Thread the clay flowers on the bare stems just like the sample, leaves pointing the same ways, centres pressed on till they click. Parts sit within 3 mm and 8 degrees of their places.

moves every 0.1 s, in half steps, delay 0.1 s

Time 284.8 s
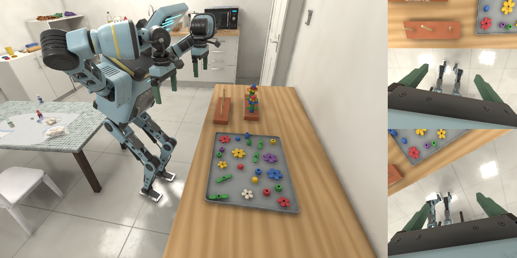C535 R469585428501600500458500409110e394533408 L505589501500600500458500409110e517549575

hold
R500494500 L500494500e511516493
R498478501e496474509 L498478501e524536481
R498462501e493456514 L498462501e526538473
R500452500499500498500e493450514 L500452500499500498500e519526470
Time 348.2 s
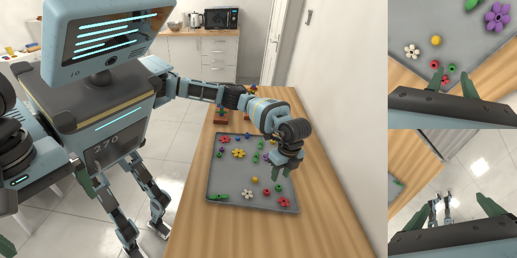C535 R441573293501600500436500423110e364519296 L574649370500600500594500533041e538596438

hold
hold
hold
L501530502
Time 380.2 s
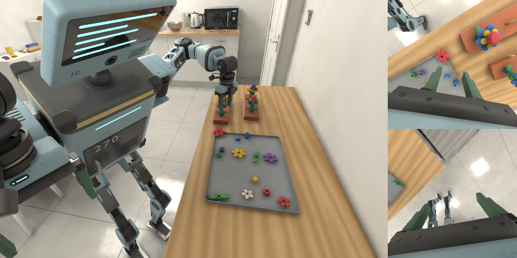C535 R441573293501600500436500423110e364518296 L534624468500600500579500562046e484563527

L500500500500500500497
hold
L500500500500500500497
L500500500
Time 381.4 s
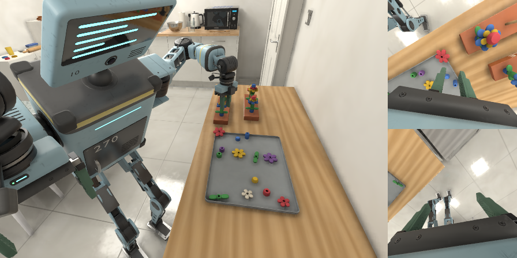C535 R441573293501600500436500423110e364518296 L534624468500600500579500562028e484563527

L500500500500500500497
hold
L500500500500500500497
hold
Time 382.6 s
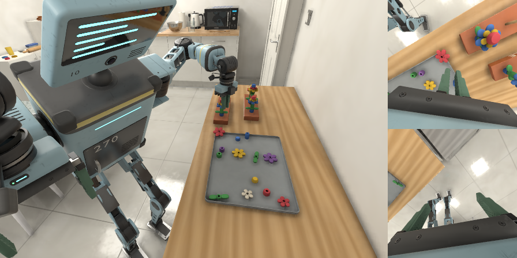C535 R441573293501600500436500423110e364518296 L534624468500600500579500562010e484563527

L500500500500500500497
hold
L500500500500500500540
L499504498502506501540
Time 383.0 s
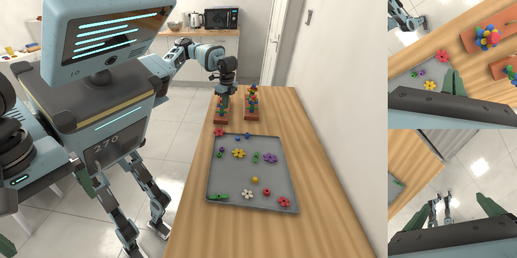C535 R441573293501600500436500423110e364518296 L534624468500600500579500561003e484563527

L497510497502514501540
L494518493505524503540
L491522490505532505540
L491524490508536506540
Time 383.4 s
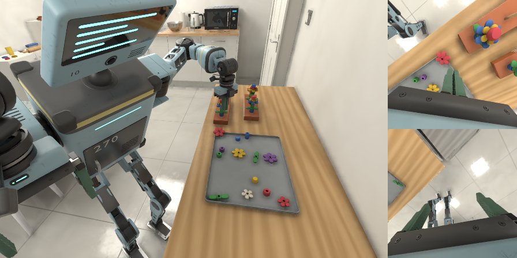C535 R441573293501600500436500423110e364518296 L533628467497600504589501545024e487564526

L493524489508534506540
L491526490507534504537
L491526490505536505500
L491524490505536505500
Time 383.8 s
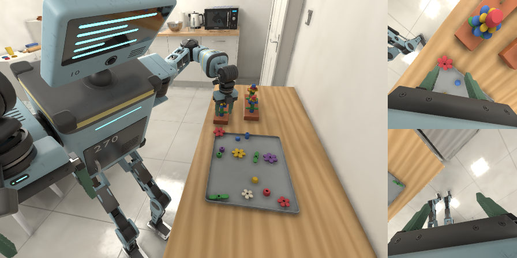C535 R441573293501600500436500423110e364518296 L531633465495599509597502524068e492565524

L493524489508534506500
L493524489508534506500
L493524489507534504500
L491524490507534504500
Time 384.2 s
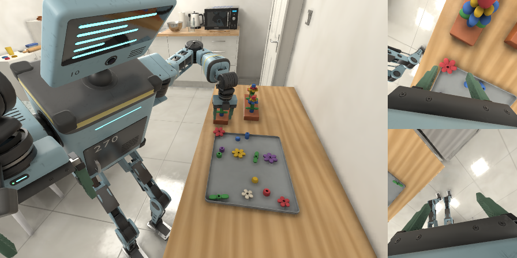C535 R441573293501600500436500423110e364518296 L530638463495599516600506498068e498567521

L491524490508536506500
L494524491506536507500
L494524491505534505500
L491524490507534504500
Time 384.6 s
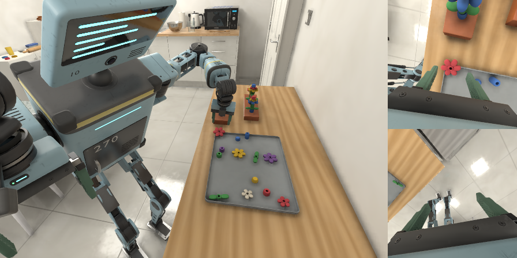C535 R441573293501600500436500423110e364518296 L528644460496597523595511470068e503570518

L491524490507534504500
L494522491505530505500
L494516493505522503500
L497510497502514501500
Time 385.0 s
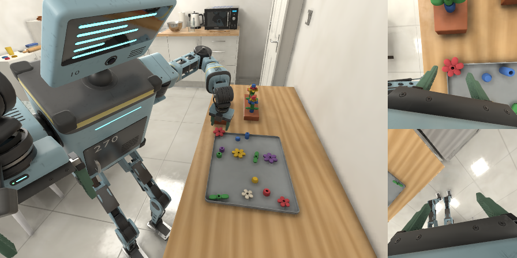C535 R441573293501600500436500423110e364518296 L526648459498596527587515454068e507574515

L499504498
hold
hold
L500526508
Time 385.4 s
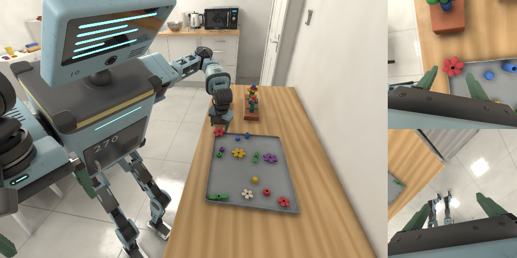C535 R441573293501600500436500423110e364518296 L526649459498596527586515451068e508574515

L500550516501500498500
L502546514
L502528508
hold
